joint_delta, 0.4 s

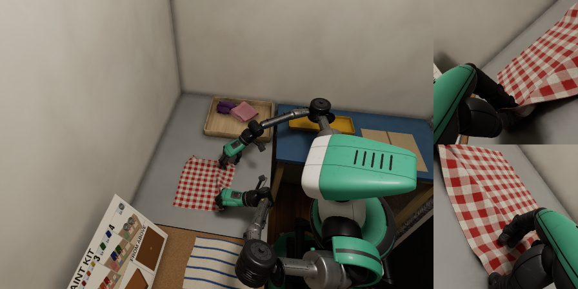R joints 120 88 -105 124 88 -43 1, 519 -259 819, 11 8 -99, 81 56 14, 44, tips 15 18 124, 24 76 125, 6 77 125, -10 40 66, -21 39 59. L joints 129 19 -114 125 37 -84 113, 519 -32 831, 41 0 -91, -91 8 -41, 0, tips 15 -41 124, 24 -50 126, 5 -49 125, -10 -42 57, -22 -42 52. Torso joints 112. Base. Camera 415 575 1861, 14 -67 -73, -98 -20 0

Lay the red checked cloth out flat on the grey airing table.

R498502497500500505497507t500493500i500500500m500500500r500500500l500500500 L510501501521507487510530t501517500i499481500m501480500r500501507l501503507
